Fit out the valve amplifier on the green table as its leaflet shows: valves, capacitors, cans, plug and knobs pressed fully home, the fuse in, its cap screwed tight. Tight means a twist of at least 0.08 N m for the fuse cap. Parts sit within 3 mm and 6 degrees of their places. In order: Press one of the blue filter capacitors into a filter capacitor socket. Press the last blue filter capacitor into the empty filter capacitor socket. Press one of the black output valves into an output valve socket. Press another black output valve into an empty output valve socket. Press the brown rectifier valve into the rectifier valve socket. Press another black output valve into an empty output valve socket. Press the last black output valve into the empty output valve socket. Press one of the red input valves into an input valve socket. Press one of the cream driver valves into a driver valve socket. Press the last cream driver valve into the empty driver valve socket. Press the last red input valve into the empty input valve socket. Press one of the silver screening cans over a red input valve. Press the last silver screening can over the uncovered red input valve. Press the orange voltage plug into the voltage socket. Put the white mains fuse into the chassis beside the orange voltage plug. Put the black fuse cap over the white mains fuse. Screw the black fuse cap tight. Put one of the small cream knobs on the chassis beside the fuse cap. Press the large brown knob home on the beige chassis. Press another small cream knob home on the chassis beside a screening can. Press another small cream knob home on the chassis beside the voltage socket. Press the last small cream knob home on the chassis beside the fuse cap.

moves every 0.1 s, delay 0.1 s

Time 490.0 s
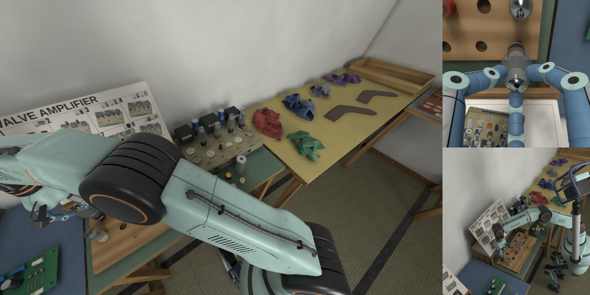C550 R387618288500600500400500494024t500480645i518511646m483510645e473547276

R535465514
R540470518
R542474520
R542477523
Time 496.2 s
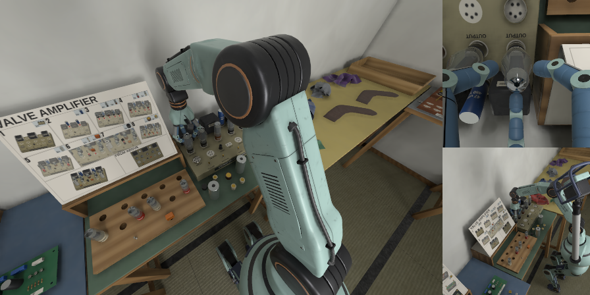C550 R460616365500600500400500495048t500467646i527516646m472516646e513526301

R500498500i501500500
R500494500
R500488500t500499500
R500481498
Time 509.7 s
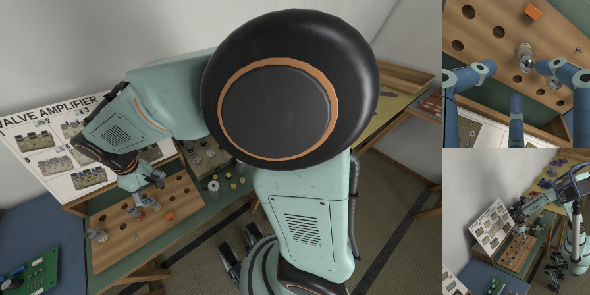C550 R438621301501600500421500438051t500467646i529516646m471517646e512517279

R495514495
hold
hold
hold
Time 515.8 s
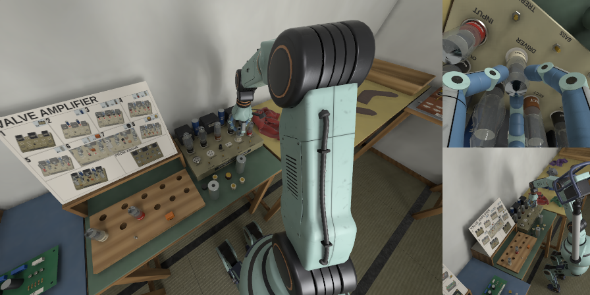C549 R522627385499600502422501438023t500481645i516510645m482511645e533523308

R500515500
R500500501
hold
hold
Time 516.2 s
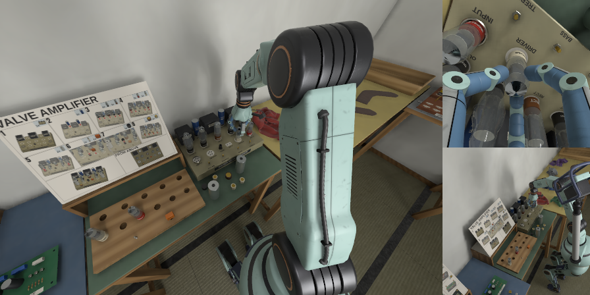C549 R521626385499600502422501438023t500481645i516510645m482511645e533524308

hold
hold
hold
R501500499
R501499499
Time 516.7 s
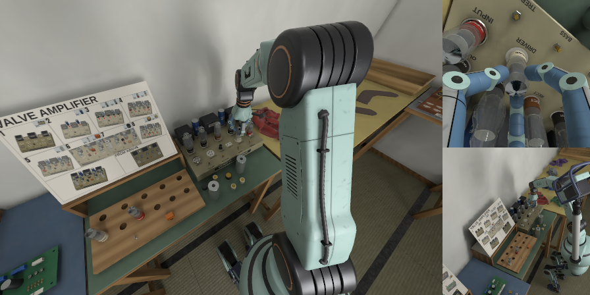C550 R522626385500600501422501438023t500481645i516510645m482511645e533524308

R500499500
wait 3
Rt500522488i472484481m527484482
Rt500508497i490494495m510494496
Rt500499500i501500500m499500500
R500499500t500497500i502501500m498501500
Rt500495500i503502500m496502500
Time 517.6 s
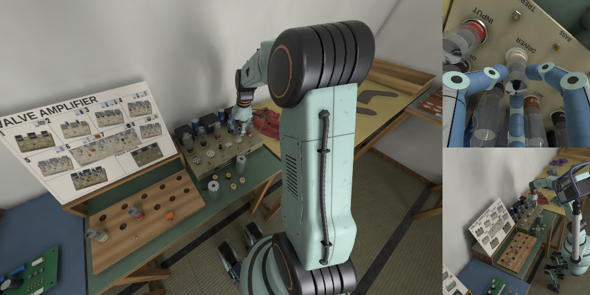C550 R522626385499600501422500438027t500479646i518510646m480512646e533523308

Rt500488500i511506500m490506500
Ri511507500m490506500
Ri508505501m494503501
hold
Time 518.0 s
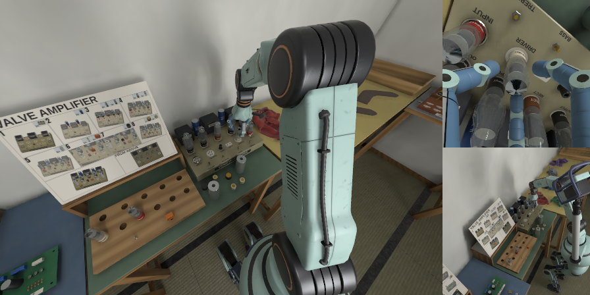C550 R522626385500600501422501438048t500468646i527516646m472517646e533523308

hold
Rt500500501
R500498500
R500496500
R500490500
R500483499
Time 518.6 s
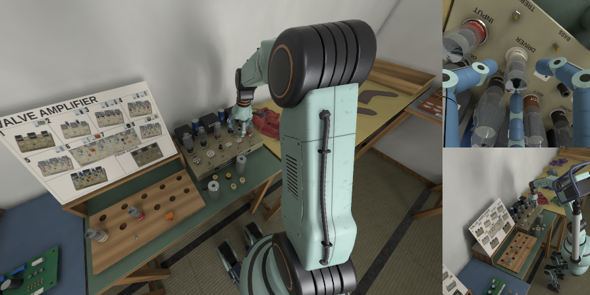C550 R522625385500600501422500438051t500467647i529517647m471517647e533523307

R496476496
R489473491
R478475481500501500500
R468480472500503500500
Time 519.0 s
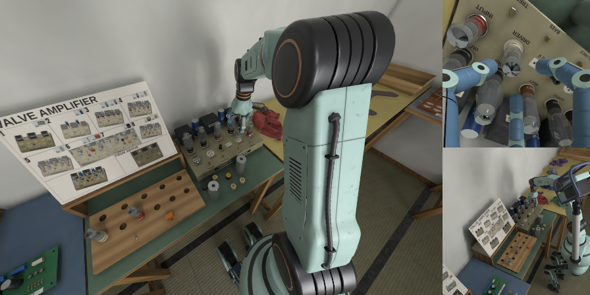C550 R519616383499600502422501438051t500467647i529517647m471517647e533520303

R462485467500505500500
R460489466499506500500
R461492467499508500500
R461494467500509500500
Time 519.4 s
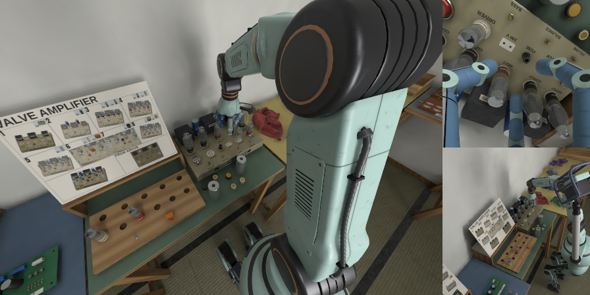C550 R504609370500600502418501443051t500467647i529517647m471517647e531515292

R461496466500510501500
R461497467499511501500
R461497467499513501500
R461499467499514500500
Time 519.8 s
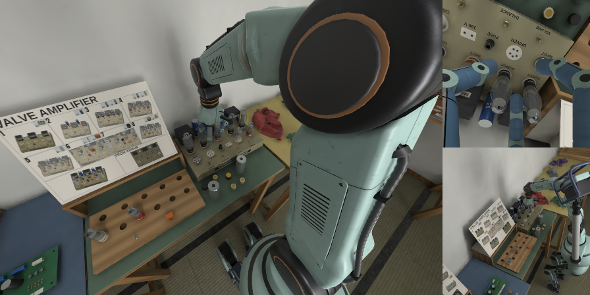C550 R487606355500600502410501456051t500467647i529517647m471517647e530513284

R462499467499514500500
R461500467499515501500
R461501467500516501500
R462501467500516501500
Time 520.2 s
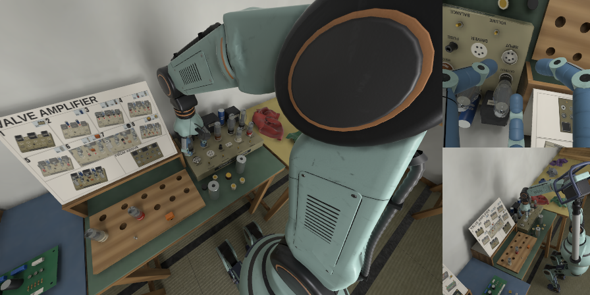C550 R471606340500600501403501477051t500467647i529517647m471517647e528512281

R461501466499516501500
R461502467499516500500
R462503468499515500500
R461504467500515501500
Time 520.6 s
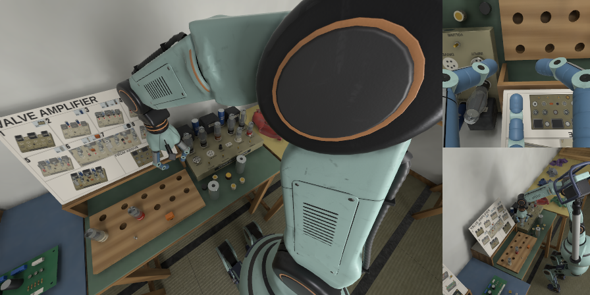C550 R454607325501600501400501500051t500467647i529517647m471517647e523513281

R461504467500515501500
R461505467499515501500
R462505467499514501500
R461506467500514501500
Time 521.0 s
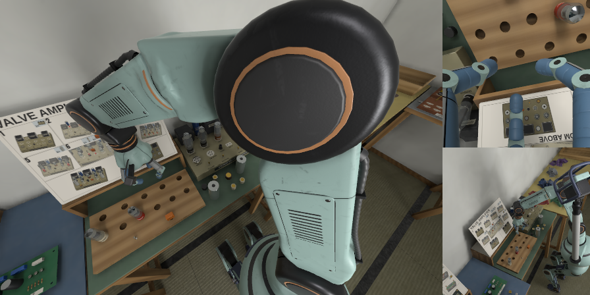C550 R437608310501600501403500523051t500467647i529517647m471517647e513516280

R462507468500512501500
R462508467499511501500
R461509467499510501500
R461511467500509501500
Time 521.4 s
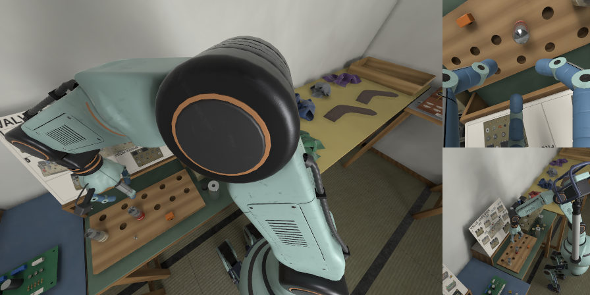C550 R421611295500600500409500541051t500467647i529517647m471517647e502522278

R462513468500507500500
R463515468500505501500
R465519470500504501500
R471521475
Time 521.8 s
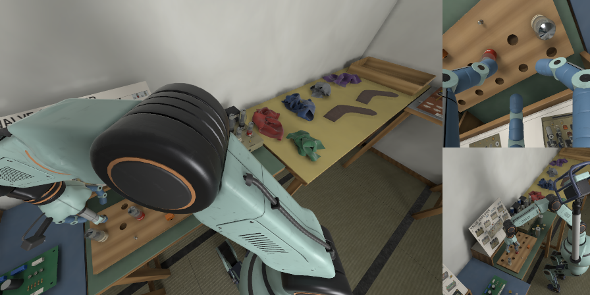C550 R404617281500600501414500551051t500467647i529517647m471517647e487530274

R481519484
R490516492
R496509497
hold
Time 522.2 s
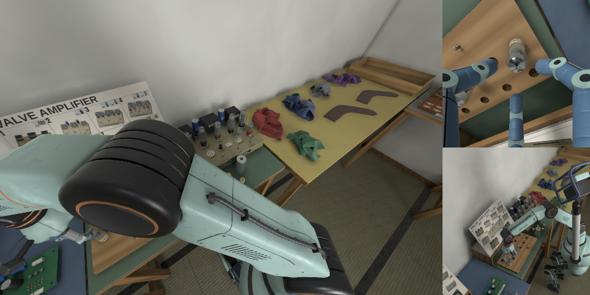C550 R395625273500600500415500552051t500467647i529517647m471517647e479538270

hold
hold
R502511498t500506500i495497500m504497500
R503521496499500500500
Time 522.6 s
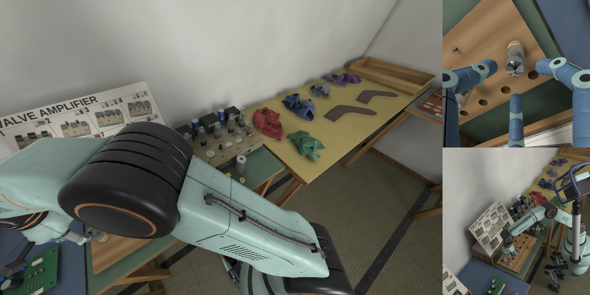C550 R395626272500600500415500552051t500467647i529517647m471517647e478538270

R502521497t500506500i495497500m504497500
R500515500t500506500i495497500m505498500
R500508500t500506500i495497500m505498500
R500503500t500506500i495497500m505498500
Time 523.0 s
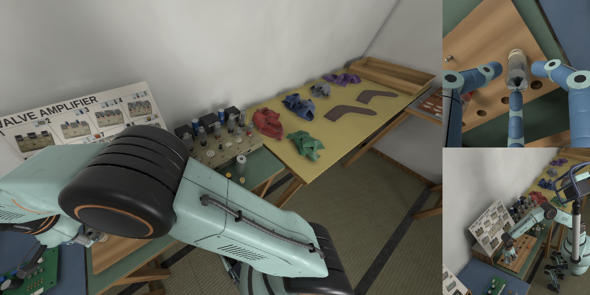C550 R396634271500600500415500552039t500474647i524514647m476514647e477540270

Rt500506500i495497500m505497500
Rt500506500i495497500m504497500
Rt500501500i497498500m500499500
Rt500512494i484491491m515491492
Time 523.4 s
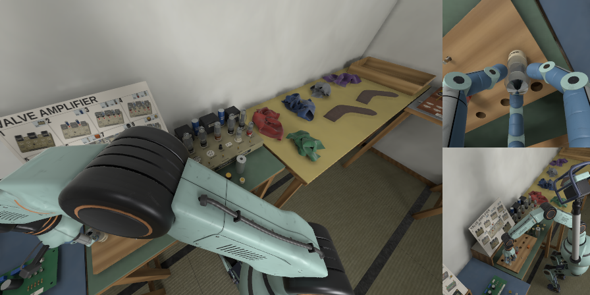C550 R396634271500600500415500552027t500480648i519511648m480512647e477540270

Rt500523487i471483480m529483481
R500499500t500531480i463478469m538479470
R500492500i465479471m537479471
R501484501
